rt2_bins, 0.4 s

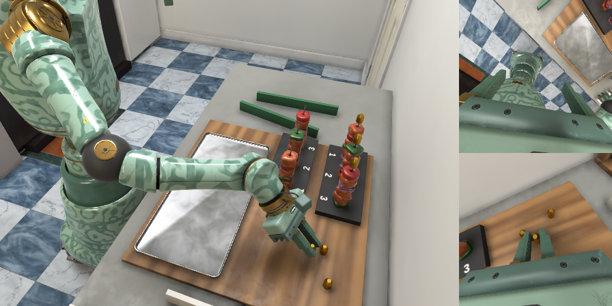R 585 -623 877, 53 -47 -71, -67 -74 -1, 17. L 343 -67 1237, 0 0 -100, 0 -100 0, 110. Base. Camera 340 -984 1539, 12 71 -69, 98 -17 0

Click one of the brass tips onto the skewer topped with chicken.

0 128 180 177 128 128 128 255 128 128 128 128 128 128 0 128 128 128
